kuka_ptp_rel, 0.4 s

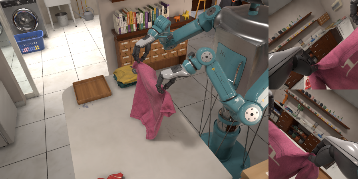R joints 51 32 -27 120 32 -90 38, 541 -177 351, 30 14 -94, 95 10 31, 0, tips 16 43 122, 17 57 125, 4 53 123. L joints 52 13 -31 115 17 -96 36, 543 82 342, 28 -15 -95, -95 13 -30, 0, tips 16 -45 122, 17 -58 125, 3 -52 123. Torso joints 373. Base. Camera 875 715 899, -24 -75 -61, -93 36 -7

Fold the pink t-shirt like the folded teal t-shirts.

R: PTP_REL {A1 9.79, A2 -1.94, A3 0.92, A4 -8.51, A5 3.17, A6 -1.05, A7 -4.12}
L: PTP_REL {A1 12.44, A2 -0.71, A3 -3.02, A4 -9.32, A5 3.96, A6 0.99, A7 2.04}
